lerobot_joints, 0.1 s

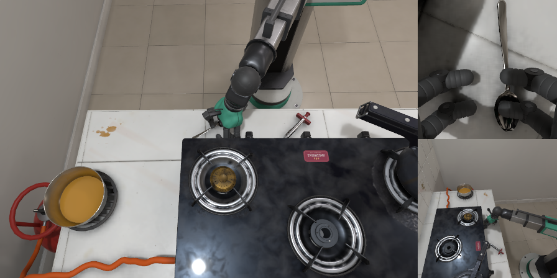R joints 25 82 79 -11 -77 130, 657 -341 5, 12 -27 -96, -90 -44 1, 24, tips 18 -20 130, 18 20 130, -18 18 128, -18 -20 130. Torso joints 730. Camera 1014 -342 785, -39 -4 -92, -1 100 -4
{"j1.pos": 25.5, "j2.pos": 82.2, "j3.pos": 78.6, "j4.pos": -11.3, "j5.pos": -77.3, "j6.pos": 129.6, "grip.pos": 19, "thumb_x.pos": 18.4, "thumb_y.pos": -20.3, "thumb_z.pos": 130.4, "index_x.pos": 18.4, "index_y.pos": 19.9, "index_z.pos": 130.4, "middle_x.pos": -18.4, "middle_y.pos": 18.5, "middle_z.pos": 127.7, "ring_x.pos": -18.4, "ring_y.pos": -19.6, "ring_z.pos": 130.3, "t1.pos": 730.3}

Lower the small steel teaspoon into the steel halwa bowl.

{"j1.pos": 25.4, "j2.pos": 82.0, "j3.pos": 78.4, "j4.pos": -11.0, "j5.pos": -76.9, "j6.pos": 129.8, "grip.pos": 19, "thumb_x.pos": 18.4, "thumb_y.pos": -19.6, "thumb_z.pos": 131.1, "index_x.pos": 18.4, "index_y.pos": 20.2, "index_z.pos": 131.0, "middle_x.pos": -18.4, "middle_y.pos": 21.4, "middle_z.pos": 132.2, "ring_x.pos": -18.4, "ring_y.pos": -19.6, "ring_z.pos": 131.1, "t1.pos": 731.0}
